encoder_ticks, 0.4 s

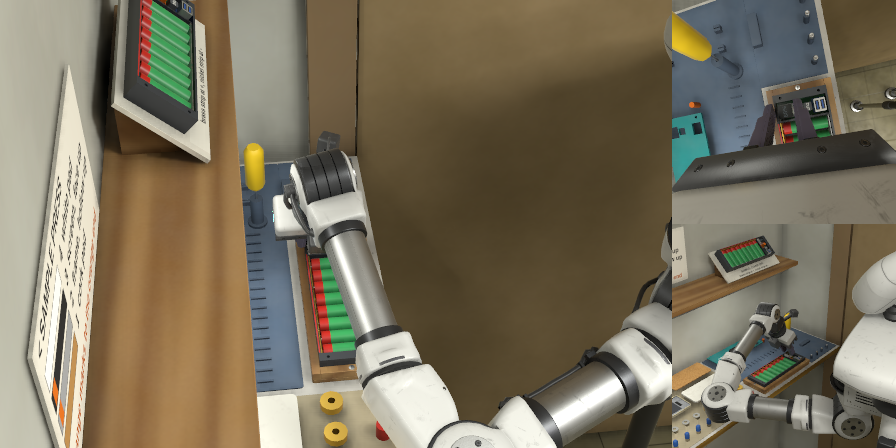R joints -22 85 71 112 82 80 11, 599 -345 44, -10 -49 -87, -98 21 0, 26. Torso joints 477. Camera 899 635 1021, -23 -69 -68, -95 32 0
1799,3014,2855,3326,2976,2959,2179,26,477

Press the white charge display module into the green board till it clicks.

1915,3156,2915,3229,2941,3110,2136,26,477
